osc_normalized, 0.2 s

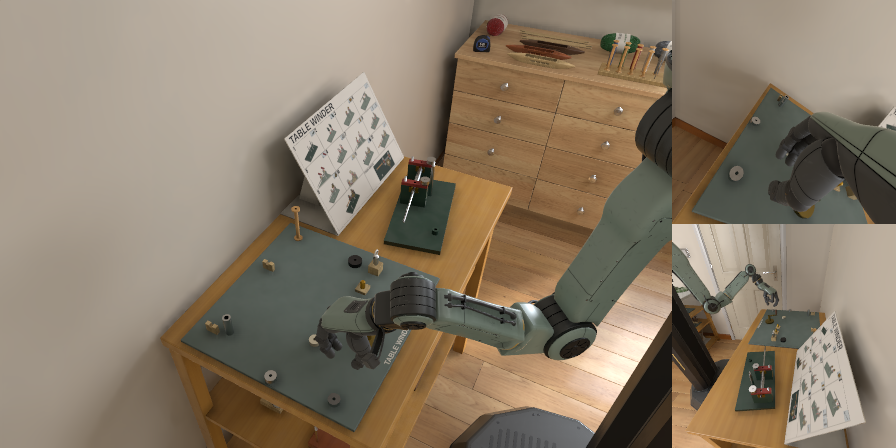R 534 195 102, 0 -1 -100, 95 -31 0, 35, tips 20 29 148, 31 83 150, 8 83 149, -13 48 79. Base. Camera 332 761 976, 26 -70 -66, -94 -34 -2

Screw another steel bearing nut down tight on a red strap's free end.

[0.004, 0.141, -0.087, 0.003, -0.001, 0.021, 0.39, 0.000, 0.000, 0.000, 0.000, 0.000, 0.000, 0.000, 0.000, 0.000, 0.000, 0.000, 0.000, 0.000, 0.000, 0.000]
